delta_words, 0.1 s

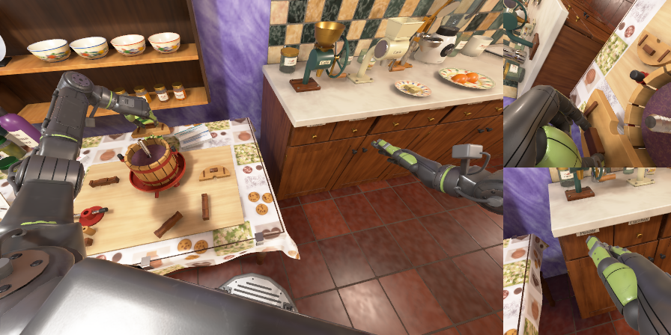R 331 390 297, -63 74 22, 32 -1 95, 28, tips 55 104 74, 26 141 100, 5 154 102, -18 145 97, -40 123 85. L -401 435 563, -5 94 34, -98 2 -20, 18, tips 15 -24 124, 15 -69 125, 6 -45 62, -10 -42 56, -22 -42 51. Base. Camera 675, 0 78 62, 100 0 0

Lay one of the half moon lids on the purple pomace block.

R left 1 up 1 near 1i500503496m500500500r500499501l500500500 L left 21 down 13 near 23 tipaway 0 close 15t502480494i503520494m500500500r500501501l500500500 B500500500
